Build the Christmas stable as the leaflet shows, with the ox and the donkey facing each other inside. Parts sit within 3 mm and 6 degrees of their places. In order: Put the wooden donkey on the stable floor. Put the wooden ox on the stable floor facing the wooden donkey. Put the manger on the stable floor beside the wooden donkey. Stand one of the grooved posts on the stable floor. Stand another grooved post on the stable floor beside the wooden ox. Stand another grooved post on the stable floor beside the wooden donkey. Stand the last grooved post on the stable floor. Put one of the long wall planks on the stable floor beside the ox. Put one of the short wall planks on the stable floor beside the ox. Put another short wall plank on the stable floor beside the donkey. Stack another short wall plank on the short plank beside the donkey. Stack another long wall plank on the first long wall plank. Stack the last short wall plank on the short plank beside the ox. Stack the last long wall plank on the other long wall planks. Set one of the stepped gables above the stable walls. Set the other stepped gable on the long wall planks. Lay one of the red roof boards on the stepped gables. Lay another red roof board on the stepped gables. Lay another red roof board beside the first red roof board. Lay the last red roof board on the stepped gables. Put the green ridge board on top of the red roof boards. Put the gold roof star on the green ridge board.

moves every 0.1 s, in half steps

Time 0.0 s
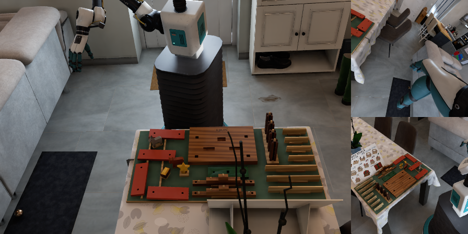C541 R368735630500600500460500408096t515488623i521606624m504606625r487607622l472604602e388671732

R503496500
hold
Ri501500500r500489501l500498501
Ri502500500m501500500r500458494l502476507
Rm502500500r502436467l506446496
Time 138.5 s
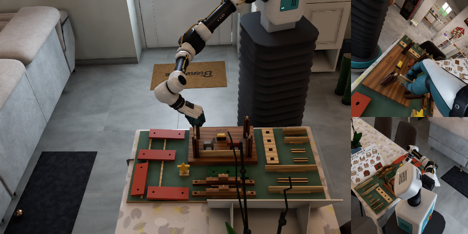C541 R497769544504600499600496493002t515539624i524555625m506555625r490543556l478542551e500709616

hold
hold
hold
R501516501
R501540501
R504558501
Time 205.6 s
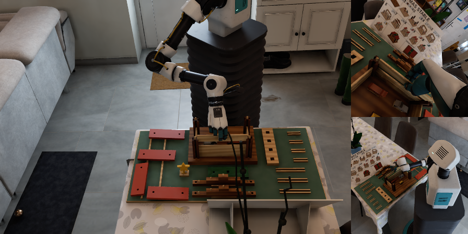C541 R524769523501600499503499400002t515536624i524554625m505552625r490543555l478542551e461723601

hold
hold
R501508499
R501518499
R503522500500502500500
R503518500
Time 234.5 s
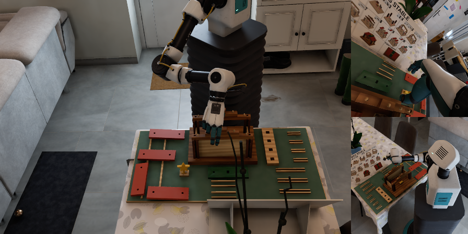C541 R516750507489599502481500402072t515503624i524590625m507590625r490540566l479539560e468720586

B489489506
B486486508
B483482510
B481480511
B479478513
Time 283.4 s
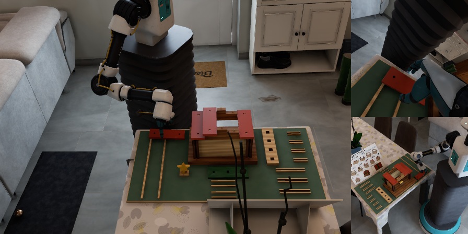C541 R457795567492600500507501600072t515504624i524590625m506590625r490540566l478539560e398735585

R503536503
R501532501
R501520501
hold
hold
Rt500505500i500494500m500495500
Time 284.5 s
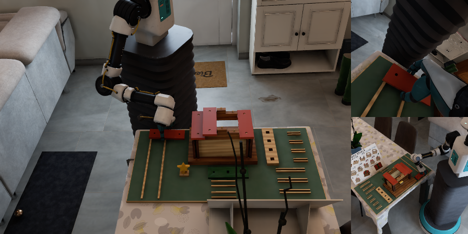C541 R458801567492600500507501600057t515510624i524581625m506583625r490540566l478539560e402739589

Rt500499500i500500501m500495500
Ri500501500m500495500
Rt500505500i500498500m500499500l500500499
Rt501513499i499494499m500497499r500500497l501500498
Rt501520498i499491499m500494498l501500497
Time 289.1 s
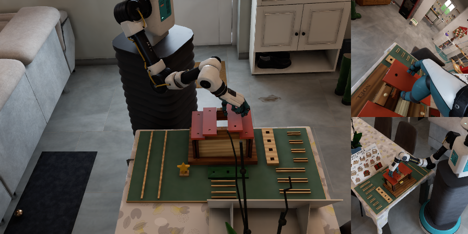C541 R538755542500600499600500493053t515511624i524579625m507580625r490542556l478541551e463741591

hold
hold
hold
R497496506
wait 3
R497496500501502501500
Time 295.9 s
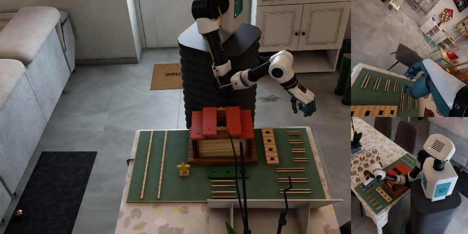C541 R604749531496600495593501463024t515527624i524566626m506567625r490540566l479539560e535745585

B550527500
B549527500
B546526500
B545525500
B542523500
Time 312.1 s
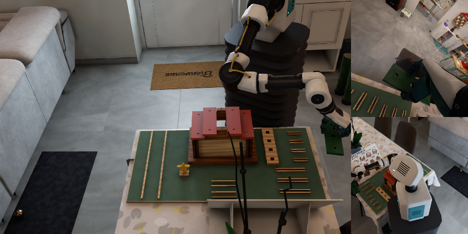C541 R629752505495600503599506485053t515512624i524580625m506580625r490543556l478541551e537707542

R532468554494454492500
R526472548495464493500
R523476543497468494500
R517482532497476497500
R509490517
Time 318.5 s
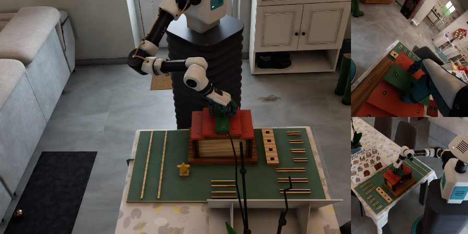C541 R525754543500600496600500495067t516505624i523587625m507587625r490541561l478539555e442716596

R503496503r500500502
R503482503r500500502l501500502
R501456501r500500502
R500440492500506500500t499512500i500488500m500488500r500500504l501500503
R499438477501514499500l500500502
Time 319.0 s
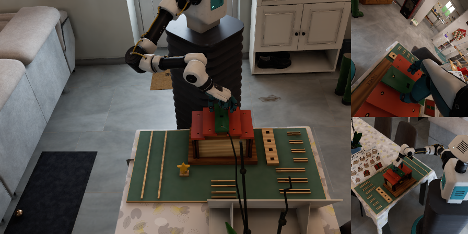C541 R525749543500600496600500494067t516506624i523587625m507587625r490541563l479539558e440710593

R496454456504526498500t500511500i500488500m500488500
R491472435507540498500t500510500i500488500m500488500
R485494424507550498500t500510500i500495500m500493500
R479510422507554498500t500509500i500495500m500495500
R471520425506558497500t500504500i500497500m500497500
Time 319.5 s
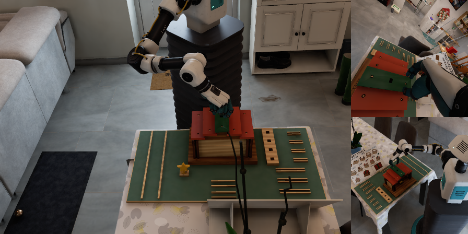C541 R522741529501600500593500464031t515524625i523569626m507569625r490541566l478539560e444711590

R463524431506558497500i500498500m500499500
R455528440504558496500t501506498i500495499m499495499r500500498l500500499
R449530446504558496500t500501500i500499500m500499500r500499500l501500500
R443530456504560496500
R436530463503560494500r500500501l500500501
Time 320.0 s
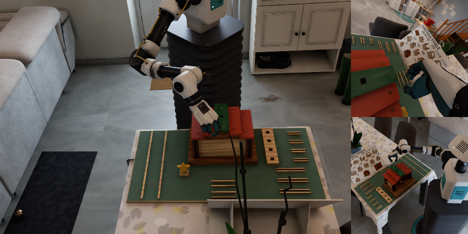C541 R510749511507600505560500420023t515528624i523566625m506565625r490540566l479539559e444713592

R429532471503558494500
R422538478503558494500
R419548488501558493500
R413564494501558493500
R422578500501550493500
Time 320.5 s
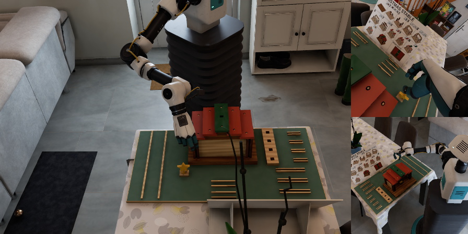C541 R491761506515599502514500401024t515527625i523566626m507566625r490540566l478539560e435709597

R438590503500538494500
R462584506500524497500
R482566505500512500500
R496542502500506500500
R500520503
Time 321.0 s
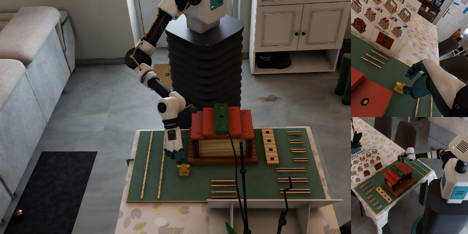C541 R481780506518598499494500400024t515527625i523566626m507566625r490540566l478539560e439720604

R501504501
hold
hold
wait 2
R501512501499496501500
R499526501500494503500
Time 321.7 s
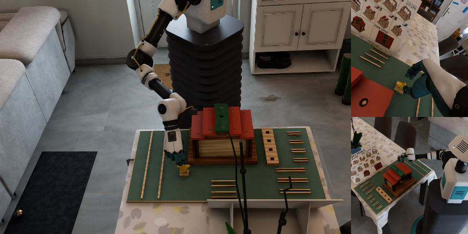C541 R481782506517598499494500400024t515527625i523566626m507566625r490540566l478539560e440721604

R499540501
R501544501
R503544503
R503538503
R501520501
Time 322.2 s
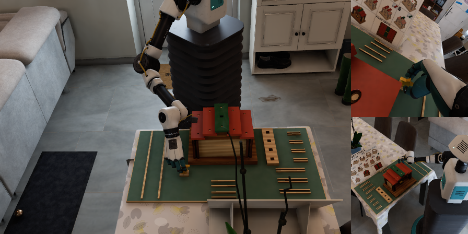C541 R481793506517599500496500400024t515527625i523566626m507566625r490540566l478539560e447728606

R501506501
hold
Rt500506500i500495500m500495500
hold
Rt500506500i500494500m500495500
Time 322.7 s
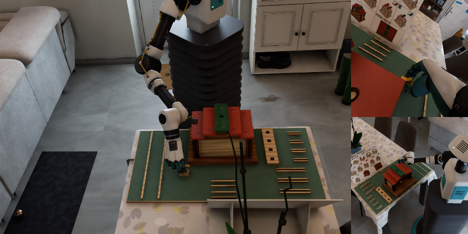C541 R481794506517599499496500400017t515531625i523563626m507563625r490540566l478539560e448729606

Rt500506500i500494500m500495500
Rt500505500i500494500m500495500
Rt500505500i500494500m500495500
Rt500502500i500498500m500499500
Rt500507497i500497498m499498498r500500499l501500499
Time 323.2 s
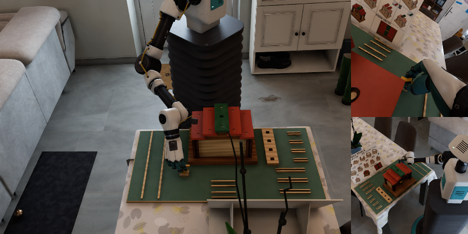C541 R481794506517599499496500400007t515535625i524557626m507557626r490540566l478539560e448729606

Rt501513495i499495497m499496497r500500497l501500497
Rt502516494i498493497m499493497
Rr500500497l501500497
Rr500500497l501500497
R501492501i499492497r500500497
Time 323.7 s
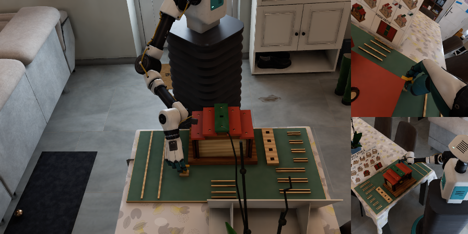C541 R481794506517599499496500400005t515537624i523557625m506557625r490540562l479539556e448729606

R501482501r500500497l500500498
R501470501r500500497l500500498
R501468501
R501472501r500501497l500501498
R500482503
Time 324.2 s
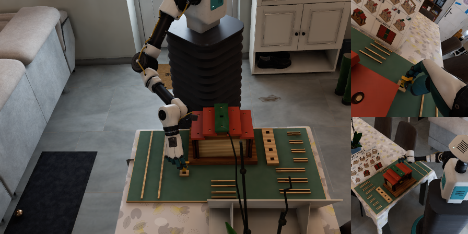C541 R481788506517599499496500400005t515537624i524557625m506557625r491540558l479540553e444726606

hold
hold
Rt501514495r499501499l500501499
hold
R504482501
R504456501r500502499l500501499
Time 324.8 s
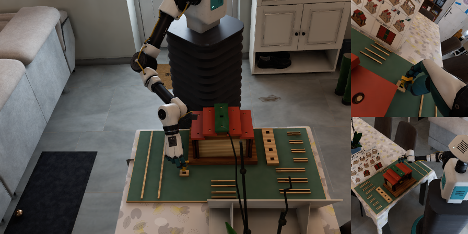C541 R481787506517599499496500400005t515537624i524557625m506557625r490542557l478541551e443725605

R508422500
R517398499
R532384497
R547380496
R562386497500500500500
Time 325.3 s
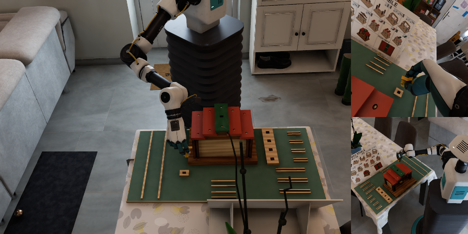C541 R485766505517599499496500400005t515537624i524557625m506557625r490543556l478542550e434710598

R576394499499500501500
R590406508
R602416522499502501500
R604432543
R599444566
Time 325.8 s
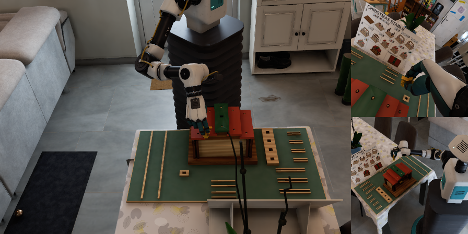C541 R506742508516599498495499400005t515537624i524557625m506557625r490543556l478542550e453722593

R583460587499502501500
R566474603
R546492607
R529510599
R515526573501500501500
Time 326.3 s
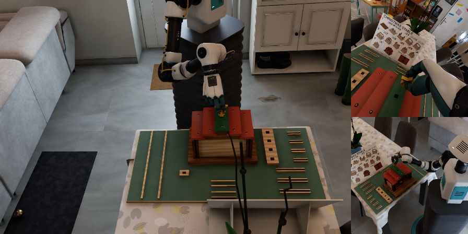C541 R524736532516599496493497400005t515537624i524557625m506557625r490543556l478542550e474739604

R508534545
R502530521
R502516507
R503504503
R503500503
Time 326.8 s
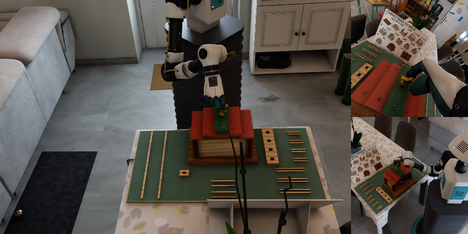C541 R525741538516599497493498400005t515537624i524557625m506557625r490543556l478542550e476743612

hold
hold
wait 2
R500498503
Rt502513495m500493496
hold
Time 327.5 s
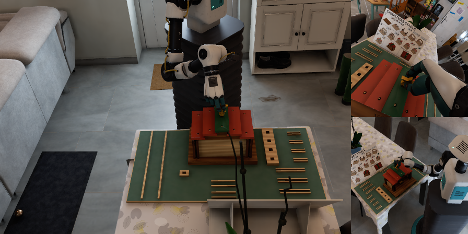C541 R524742538515599497493498400005t515537624i524557625m506557625r490543556l478542550e476743612

hold
R501498501499506501500
R501498501499508501500
R501502501499506501500
R501506501
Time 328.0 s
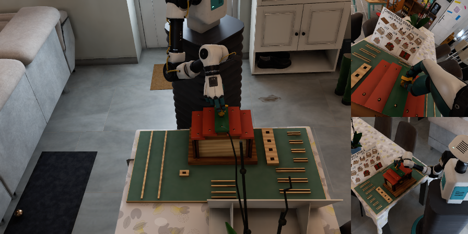C541 R524742538515599496490497401005t515536624i524556625m506557624r490543556l478542550e478744613

R501510501
R500510503
R500510503
R501508501
hold
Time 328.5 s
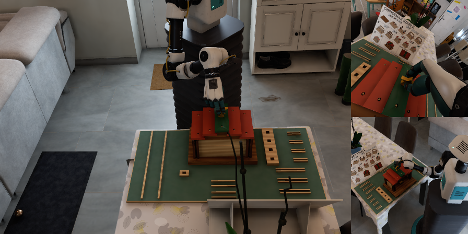C541 R524745538515599496490497401005t515536624i524556625m506557624r490543556l478542550e477745615

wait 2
Rt501507498i499496499m500497499
Rt499500500i500499500m500499500
Rt500498500i500502500m500502500
Rt500496500i500504500m500504500
Ri500505500m500504500
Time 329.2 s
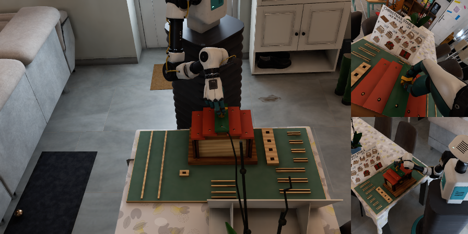C541 R524745538515599496490497401010t515534624i524558625m507559625r490543556l478542550e477745615

Rt500497500m500503500
Ri500503500m500502500r500498504l500499504
Rl500499503
Rm500501500r500498507l501498506
Rt500499500r500500504l500499503
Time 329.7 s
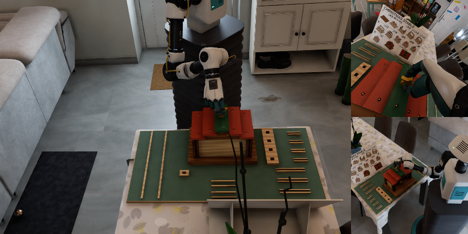C541 R524745538514599496490497401017t515531624i524563625m507562625r490541560l478540554e477745615

R501488501r500500504
R501476501r500500502l500500502
R501466501r500500502
R503460503r500500502
R503456503t500488500i500513500m500513500l501500502
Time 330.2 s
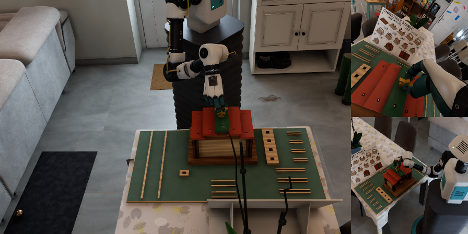C541 R524740538515599496490497401018t515530624i524563625m507563625r490541565l478540558e479743612

R503454503t500486500i500514500m500514500r500499501
R501456501
R501458501t500495500
R501464501
R502472504
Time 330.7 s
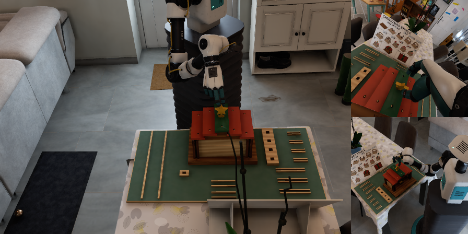C541 R524730538515599496490497401045t515517624i524577625m507577625r490540566l479540559e482741606

R502480504
hold
hold
hold
hold
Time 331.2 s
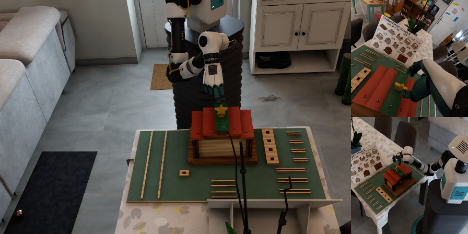C541 R524728538515599496490497401045t515517624i524577625m507577625r490540566l479540559e483740604

hold
hold
hold
hold
hold
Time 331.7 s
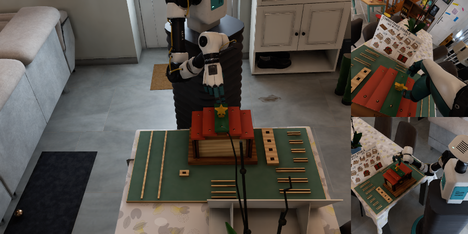C541 R524728538514599496490497401045t515517624i524577625m507577625r490540566l479540559e483740604

done
